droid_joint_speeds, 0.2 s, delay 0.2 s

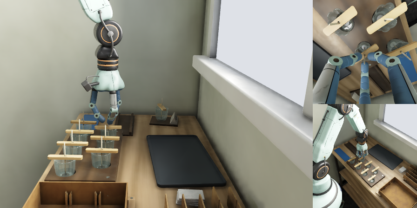R joints -12 27 120 -2 25 -102, 393 91 89, 0 1 -100, -43 90 1, 15, tips 0 -16 146, 14 8 147, -14 8 147. Torso joints 282. Base. Camera 475 -847 390, 6 96 -26, 100 -5 4

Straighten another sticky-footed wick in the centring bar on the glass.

[0.06, -0.47, 0.26, 0.03, 0.21, -0.09, 0.89, 0.000, 0.000, 0.000, 0.000, 0.000, 0.000, 0.000, 0.000, 0.000, 0.000, 0.000, 0.000, 0.00]
